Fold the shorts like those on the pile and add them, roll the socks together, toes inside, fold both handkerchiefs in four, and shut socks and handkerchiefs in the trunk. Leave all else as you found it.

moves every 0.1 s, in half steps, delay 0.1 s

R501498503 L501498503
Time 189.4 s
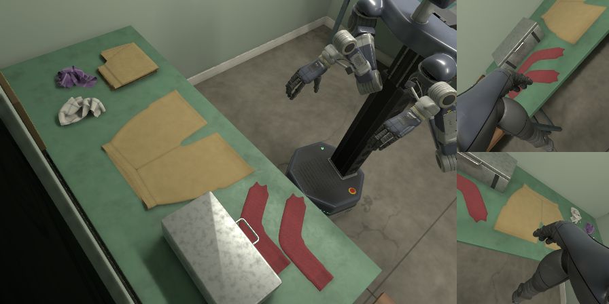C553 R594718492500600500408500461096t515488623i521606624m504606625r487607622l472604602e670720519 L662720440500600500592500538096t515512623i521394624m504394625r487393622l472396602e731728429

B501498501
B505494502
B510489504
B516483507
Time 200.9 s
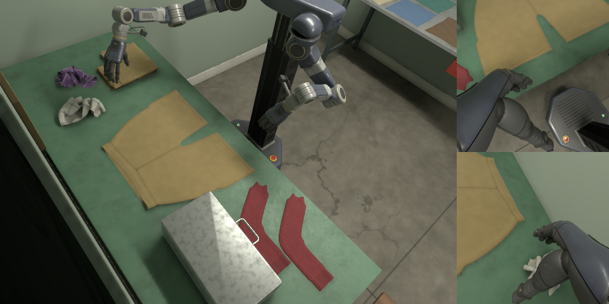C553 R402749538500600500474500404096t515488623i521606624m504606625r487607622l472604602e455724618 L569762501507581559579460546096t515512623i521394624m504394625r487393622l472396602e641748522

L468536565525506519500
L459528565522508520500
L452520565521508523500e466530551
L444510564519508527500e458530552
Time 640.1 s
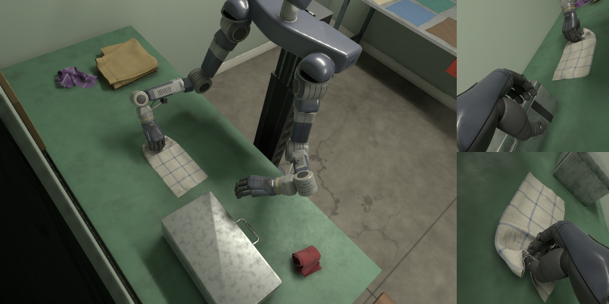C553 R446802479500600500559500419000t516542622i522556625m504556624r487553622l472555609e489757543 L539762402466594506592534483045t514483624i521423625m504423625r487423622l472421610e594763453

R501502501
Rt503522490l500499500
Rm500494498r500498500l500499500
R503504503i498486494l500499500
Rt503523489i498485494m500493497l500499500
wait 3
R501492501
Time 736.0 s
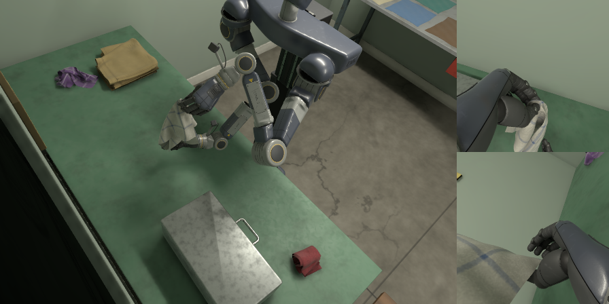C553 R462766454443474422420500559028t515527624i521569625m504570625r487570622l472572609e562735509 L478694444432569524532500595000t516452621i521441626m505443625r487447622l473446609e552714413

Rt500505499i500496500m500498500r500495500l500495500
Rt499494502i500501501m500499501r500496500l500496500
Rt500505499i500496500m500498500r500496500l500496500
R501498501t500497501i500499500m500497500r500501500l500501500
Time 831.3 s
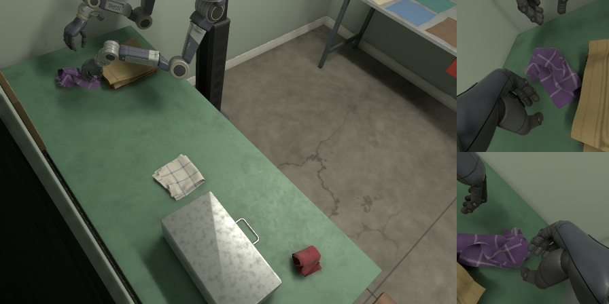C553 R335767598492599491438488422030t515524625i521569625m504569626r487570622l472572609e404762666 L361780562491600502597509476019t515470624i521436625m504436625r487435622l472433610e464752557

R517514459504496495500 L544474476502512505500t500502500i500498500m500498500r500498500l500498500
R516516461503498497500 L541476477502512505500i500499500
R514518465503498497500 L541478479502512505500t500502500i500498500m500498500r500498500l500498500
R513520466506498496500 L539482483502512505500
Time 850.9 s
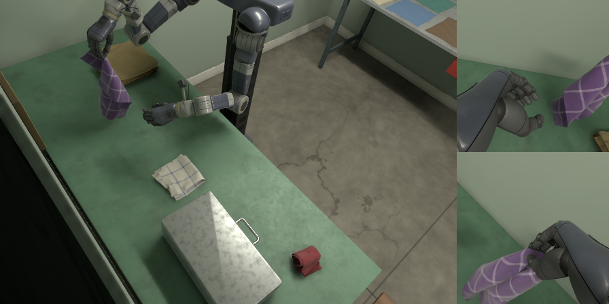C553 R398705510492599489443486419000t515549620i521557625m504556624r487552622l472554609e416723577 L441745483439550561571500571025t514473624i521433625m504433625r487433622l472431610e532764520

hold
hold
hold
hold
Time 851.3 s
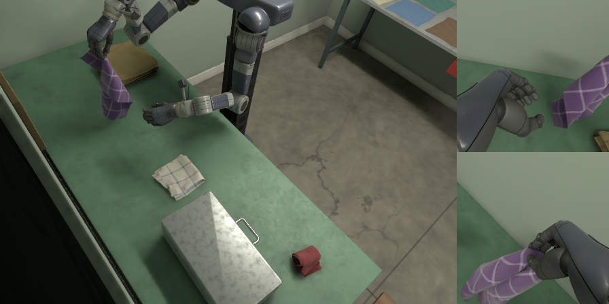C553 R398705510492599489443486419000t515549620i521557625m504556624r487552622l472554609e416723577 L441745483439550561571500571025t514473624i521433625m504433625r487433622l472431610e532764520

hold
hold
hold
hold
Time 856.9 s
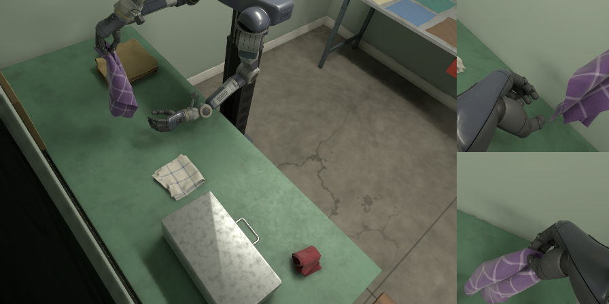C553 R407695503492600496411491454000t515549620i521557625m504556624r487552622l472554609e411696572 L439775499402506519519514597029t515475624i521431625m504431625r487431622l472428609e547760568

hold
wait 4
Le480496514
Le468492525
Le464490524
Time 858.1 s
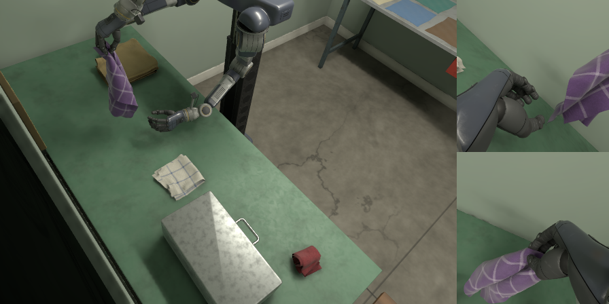C553 R407695503492600496411491454000t515549620i521557625m504556624r487552622l472554609e411696572 L438775499402506518519514597029t515475624i521431625m504431625r487431622l472428609e537756575

L496502507502498501500e465484517
L488506514503496500500
L486508517503494500500
L484508516503494500500l500501500
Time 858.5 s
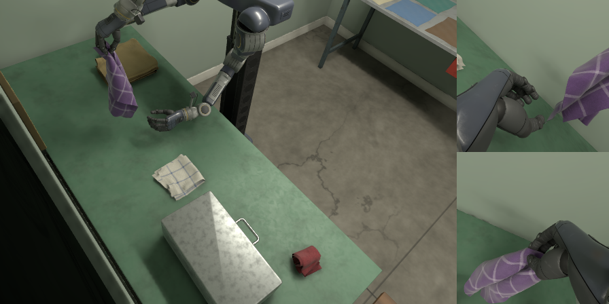C553 R407695503492600496411491454000t515549620i521557625m504556624r487552622l472554609e411696572 L437775500402505517518513598029t515475624i521431625m504431625r487431622l472428609e529753579

L481508516504494498500
L481506513504494498500
L483506514503494500500
L483506511503494500500
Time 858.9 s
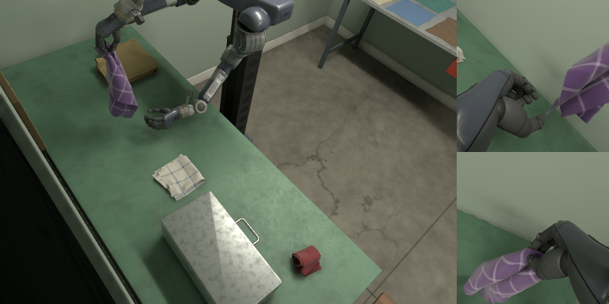C553 R407695503492600496411491454000t515549620i521557625m504556624r487552622l472554609e411696572 L433777503401506513513510599029t515475624i521431625m504431625r487431622l472429609e526750582

L481504510506496500500
L481502510506496500500
L479502509503494500500
L479504506503494500500
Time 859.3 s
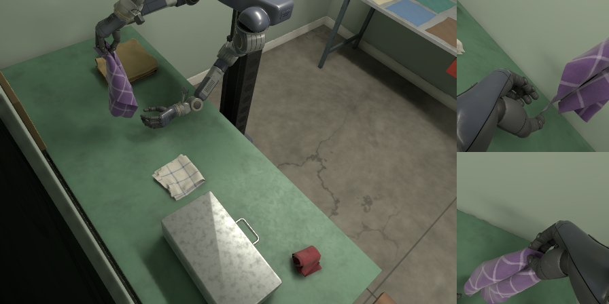C553 R407695503492600496411491454000t515549620i521557625m504556624r487552622l472554609e411696572 L428778505401506509510507599029t515475624i521431625m504431625r487431622l472429610e521748584

L478502505504494498500
L479502503504494498500
L486500504
L496500502
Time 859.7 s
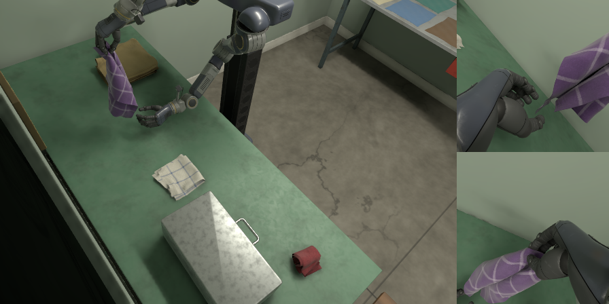C553 R407695503492600496411491454000t515549620i521557625m504556624r487552622l472554609e411696572 L423779506400507505505504600029t515475624i521431625m504431625r487431622l472429610e515744586

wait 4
L503498500
hold
hold
L491502498
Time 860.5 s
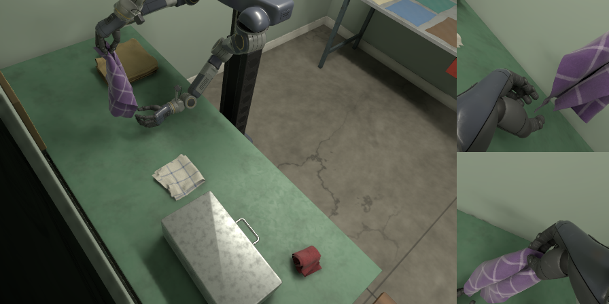C553 R407695503492600496411491454000t515549620i521557625m504556624r487552622l472554609e411696572 L422779506400507505505504600029t515475624i521431625m504431625r487431622l472429610e515744586

L483502496
L479502498
L479504498
L479502498
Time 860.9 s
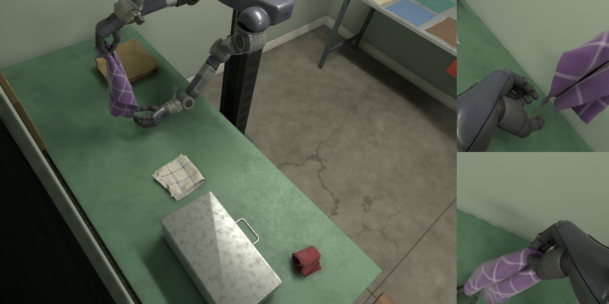C553 R407695503492600496411491454000t515549620i521557625m504556624r487552622l472554609e411696572 L419780505400507504505504600029t515475624i521431625m504431625r487431622l472429610e512744584

L480500496
L478498495501498498500
L480498493
L478498495500500500500
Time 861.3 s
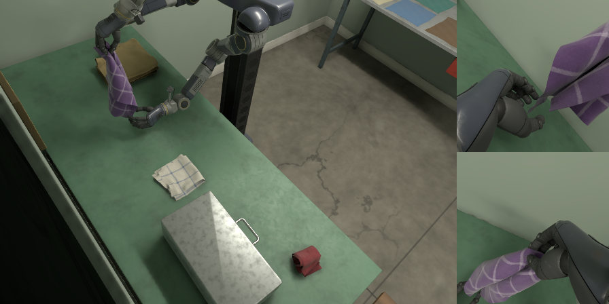C553 R407695503492600496411491454000t515549620i521557625m504556624r487552622l472554609e411696572 L414780504400507504504504600029t515475624i521431625m504431625r487431622l472429610e507743582

L481498495
L490498497
hold
hold
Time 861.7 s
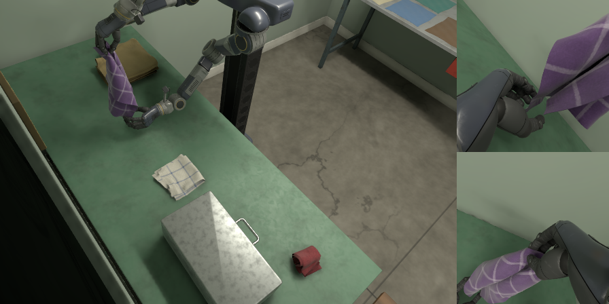C553 R407695503492600496411491454000t515549620i521557625m504556624r487552622l472554609e411696572 L409780503400507504504504600029t515475624i521431625m504431625r487431622l472429609e504743580

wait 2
Li500501500r500503500l500503500
Lt500493499i500504499m500502499
Lt500498500i500503500m500503500
Lt500495500i500503500m500502500
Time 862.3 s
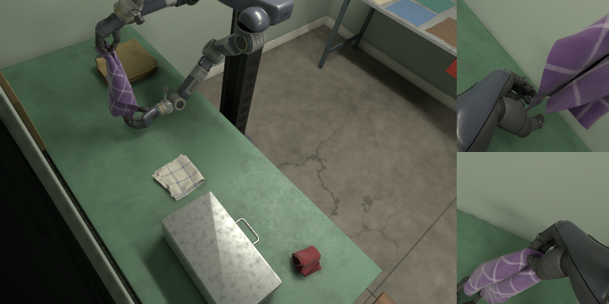C553 R407695503492600496411491454000t515549620i521557625m504556624r487552622l472554609e411696572 L410780503400507504504504600024t515472624i521434625m504432625r487433622l472432610e504743580

Lt501488497i499507498m501504499
Lt500499500i500501500m500501500
Lt500495499i500503500m500503500r500503500l501503500
Lt499505502i500497501m500499501r500506500l501505500
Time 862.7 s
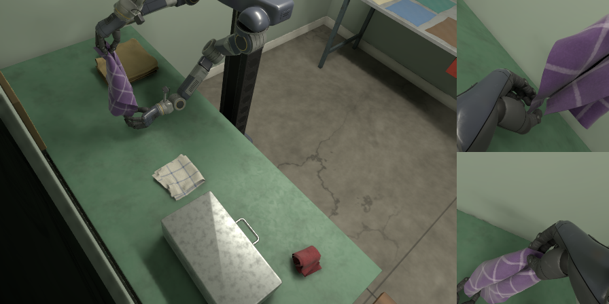C553 R407695503492600496411491454000t515549620i521557625m504556624r487552622l472554609e411696572 L410780503400507504504504600014t516466623i521437624m504435625r487434622l472432610e504743580

Lt500494499i500503499m500502499l500505500
Lt500503501i500500501m500501500r500501500l500500499
Lt500497499i500502500m500502500r500503500l500503500
Lt500502502i500500501r500501500l500501500
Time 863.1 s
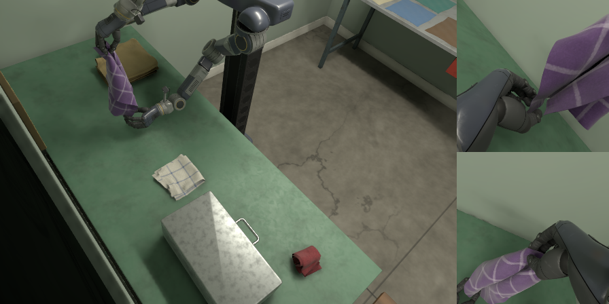C553 R407695503492600496411491454000t515549620i521557625m504556624r487552622l472554609e411696572 L410780503400507504504504600013t515465623i521438625m504437625r487439622l472436609e504743580

Lt500496499i500503499r500503500l500503500
Lt501487496i500508498m500503499r500502500l500502500
Lt500499500i500501500m500501500r500502500l500502500
Lt500496499i500502500m500501500r500502500l500502500
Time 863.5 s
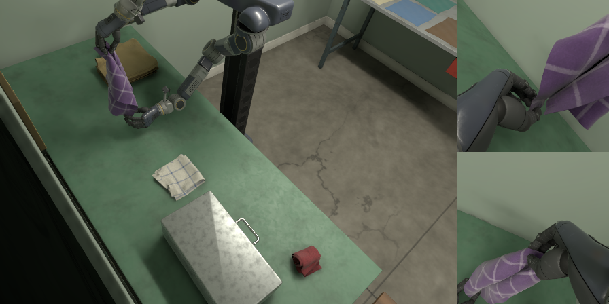C553 R407695503492600496411491454000t515549620i521557625m504556624r487552622l472554609e411696572 L410780503400507504504504600002t516458622i521443624m504439624r487442622l472440609e504743580

Lt499505503i500500501m500503501r500501500l500501500
Lt500499500i500501500m500501500r500502500l500502500
Lt501489496i500507498m500504499r500503500l500503500
Lt502481492i499511496m500505498r500504500l500503500
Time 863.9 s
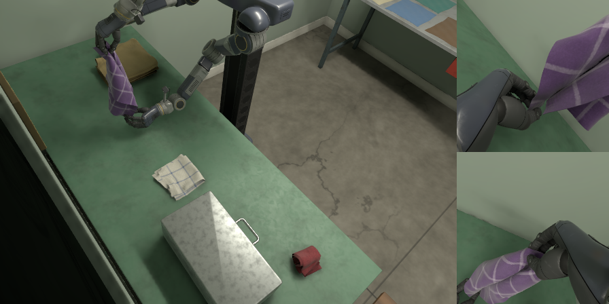C553 R407695503492600496411491454000t515549620i521557625m504556624r487552622l472554609e411696572 L410780503400507504504504600003t515460623i521443625m504441625r487444622l472442609e504743580

Lt503479490i499512495m500507497
Lt503479490i499513495
Li499514494l500501500
Lt504480490
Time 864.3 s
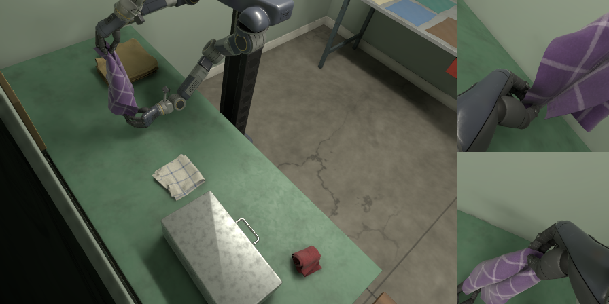C553 R407695503492600496411491454000t515549620i521557625m504556624r487552622l472554609e411696572 L410780503400507504504504600000t514454621i521444625m504444623r487447622l472444609e504743580

Lm501505498l500501500
Lt504480490i499515494
Lr500501500
hold
Ll500501500
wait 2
R495506512497500497500 L518494491501510498500e540536487
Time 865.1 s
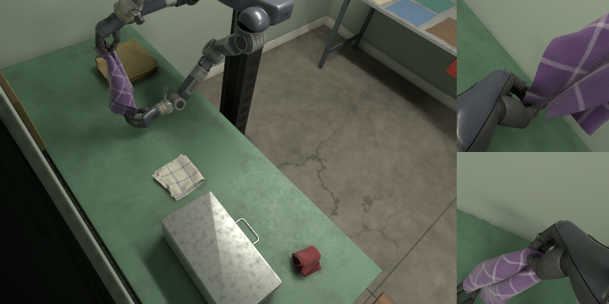C553 R407695503492600496411491454000t515549620i521557625m504556624r487552622l472554609e411696572 L410780503400507504504504600000t514454621i520444625m504445624r487448622l472446609e504743580

R488512521493498496500 L535490480503520497500e581566469
R485514524491498495500 L542484475501522496500e595572452
R483514523492498494500 L541482480501522496500e594564438
R483516523492498494500 L540482481501522496500e591554430
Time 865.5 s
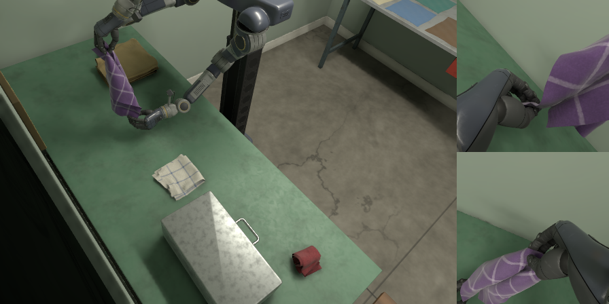C553 R405697506495600492412492454000t515549620i521557625m504556624r487552622l472554609e409700577 L415779500402510515516502599000t514454621i520444625m504445624r487448622l472446609e518754574

R483516523492498494500 L538480480503522497500
R485516521494498495500 L537478481503522497500
R486516522494498495500 L537478484501522496500
R486514522492498494500 L539478488500520494500
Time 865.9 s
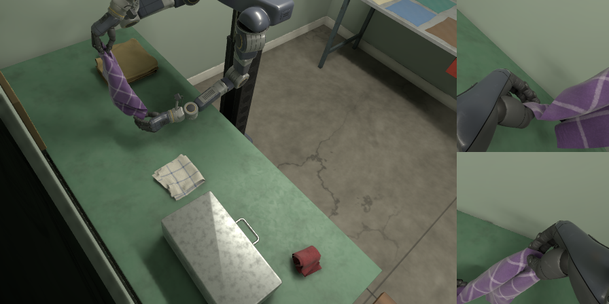C553 R401701511500599486412493453000t515549620i521557625m504556624r487552622l472554609e406707583 L423775497406513532532501595000t514454621i520444625m504444624r487448622l472446609e534763560

R486514522492498494500 L540478489497520495500
R488514524492498494500 L540476489497520495500
R489516522491498495500 L542474491497520495500
R490516521491498495500 L542474494495520493500
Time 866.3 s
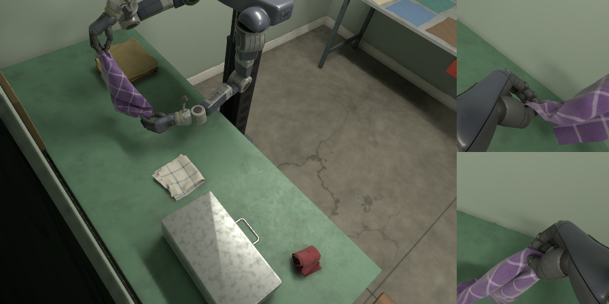C553 R398704515505598481413495452000t515549620i521557625m504556624r487552622l472554609e405713589 L432770494413517545546501589000t514454621i520443625m504444624r487448622l472446609e537764556

R492514522492498494500 L542474496494520492500
R491514524492498494500 L541474495495520493500
R492516522494498495500 L537472497495520493500
R492516522494498495500 L533468499495520493500
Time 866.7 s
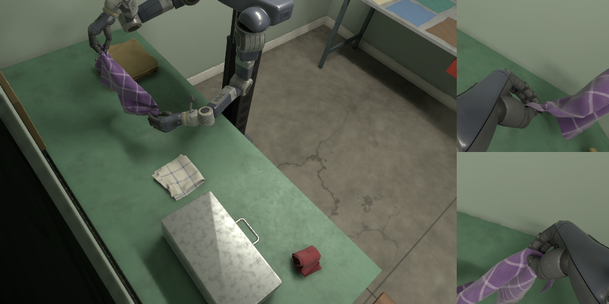C553 R395708520510596474413495451000t515549620i521557625m504556624r487552622l472554609e405720595 L441765493421524557559501581000t514454621i520443625m504444624r487448622l472446609e538765551

R493518520492498494500 L528468498495520493500
R492520519490498494500 L523466498494520492500m500506498
R492522519490498494500 L518464500492518491500
R490524521491498492500e513534532 L514460502488518490500
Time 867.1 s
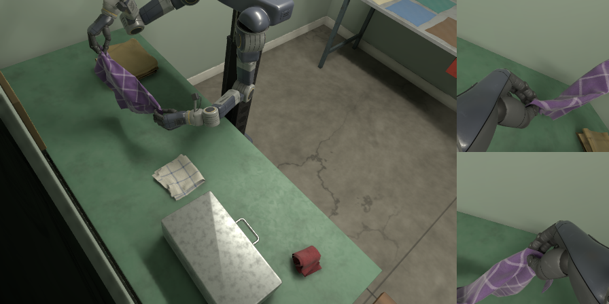C553 R393712524514594469414496449000t515549620i521557625m504556624r487552622l472554609e407727601 L447758493432531567570500571000t514454621i520443625m504444624r487448622l472446609e541766540

R490528521489498491500e516536534 L513456503485516490500t505480490i500516493
R489530519489498491500 L512454502485516490500
R489532519488498493500 L509452502485516490500
R492534519488498493500 L509450502485516490500
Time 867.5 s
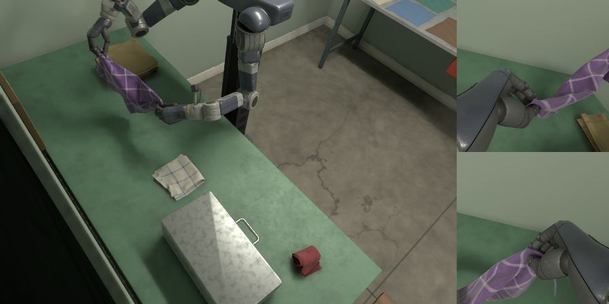C553 R391718527521590462414498448000t515549620i521557625m504556624r487552622l472554609e411735608 L450750493444543571579501562000t514454621i520443625m504444624r487448622l472446609e545765526

R494534516489496491500 L506452502485516490500e514472412
R495532512491496492500 L504454501485516490500
R498530509490498494500 L503458503485514490500
R500528506490498494500 L500462503484514494500
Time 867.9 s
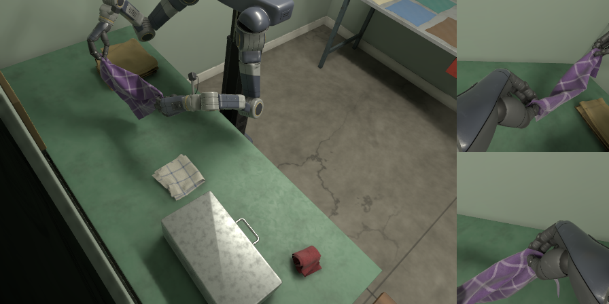C553 R390725530527585455416499446000t515549620i521557625m504556624r487552622l472554609e417744613 L452740494457555571586501552000t514454621i520443625m504444624r487448622l472446609e548760507

R502526504492498494500 L497464503480512499500
R503524503494498495500 L495466506479512500500
R503524503494500495500 L494468508479512500500
R503524503492500494500 L494470508479512500500
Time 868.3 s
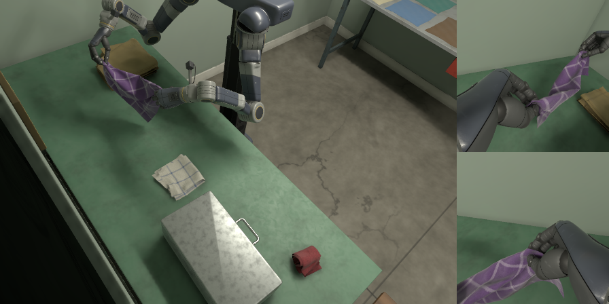C553 R390731531532581450416499445000t515549620i521557625m504556624r487552622l472554609e423749615 L451733494465567566590505543000t514454621i520443625m504444625r487448622l472446609e546753495

R503524503491498495500 L492470509479512500500
R504522501493498496500 L491470511480512499500
R504522501494498495500 L488470511480512499500
R504524501494498495500 L488472511479512500500
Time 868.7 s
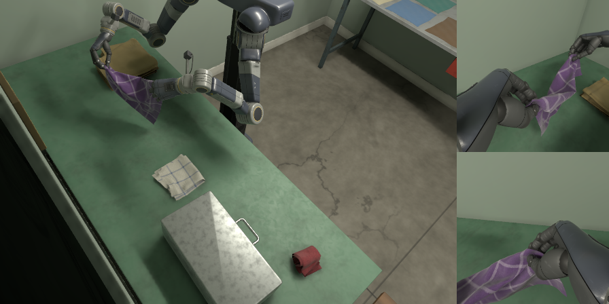C553 R390737531535576446417499444000t515549620i521557625m504556624r487552622l472554609e429754616 L450727495471577557594511533000t514453621i520443625m504444625r487448622l472446609e543746486

R506522500492498494500 L488472511479514500500
R506522500492498494500 L490472512480514499500
R506524500493498496500 L490470512480512499500e482458466
R506524500493498496500 L488470511480512502500
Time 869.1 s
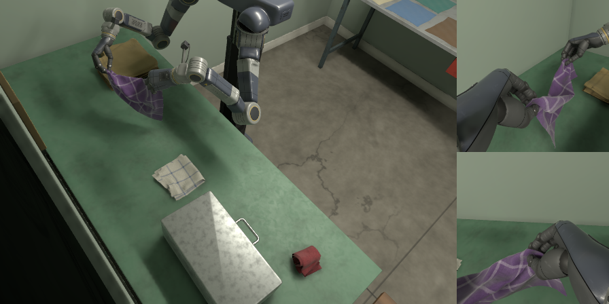C553 R391742530540572443418500443000t515549620i521557625m504556624r487552622l472554609e434757617 L447721497477585547597514521000t513453621i520443625m504444625r487448622l472446609e538738479

R507524498492498494500 L488470511479512500500
R508524496492500494500 L488470514479512500500
R511524496491500495500 L488468514480512499500
R514524493491498495500 L487468512480512499500
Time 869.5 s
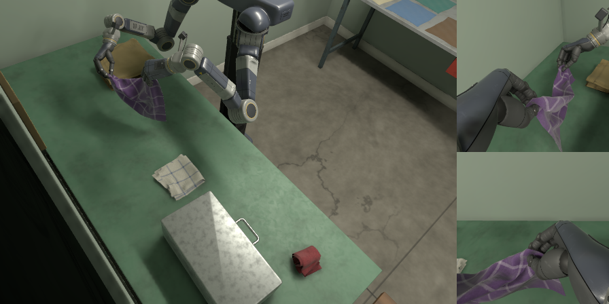C553 R393747529543567439418500442000t515549620i521557625m504556624r487552622l472554609e439760618 L444715499481592535598517510000t513453621i520443625m504444625r487448622l472446609e533729473

R515526492494498495500 L487468512479512500500
R517524489492498494500 L487470512479512500500
R519524487492498494500 L486470514479512500500
R520526486492498494500 L484468516480512499500
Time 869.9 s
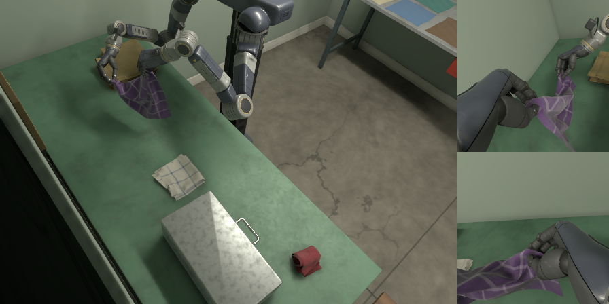C553 R396753527547561436419500441000t515549620i521557625m504556624r487552622l472554609e445762618 L441709501484596522598517498000t513453621i520443625m504444625r487448622l472446609e526719469

R521526484491498495500 L484468516480512499500
R521526484491498495500 L486468514479514500500
R522522487494498495500 L487472512480512502500
R515514492497498497500 L491482511489506501500
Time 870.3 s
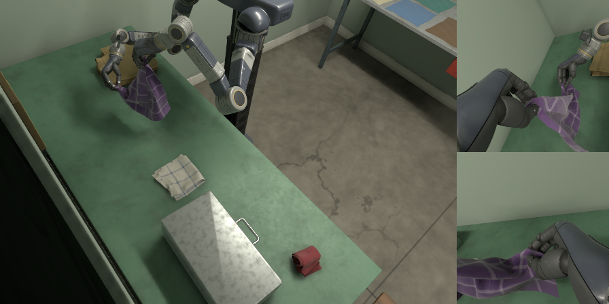C553 R400758523550555433420500440000t515549620i521557625m504556624r487552622l472554609e450764618 L437702503486599508598515485000t513453621i520444625m504444625r487448622l472446609e519709467

L499494504496502499500
L502498501
hold
hold
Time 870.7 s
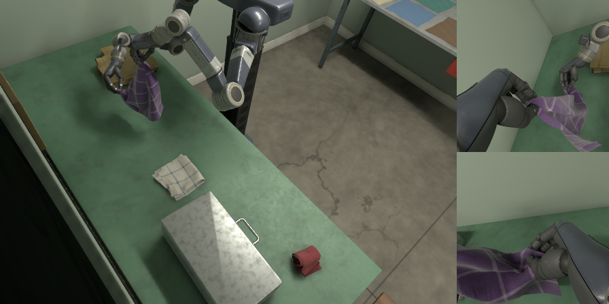C553 R402760522551553433421500439000t515549620i521557625m504556624r487552622l472554609e452764618 L436700504486599503597514482000t513453621i520444625m504444625r487448622l472446609e517705467

hold
hold
hold
hold
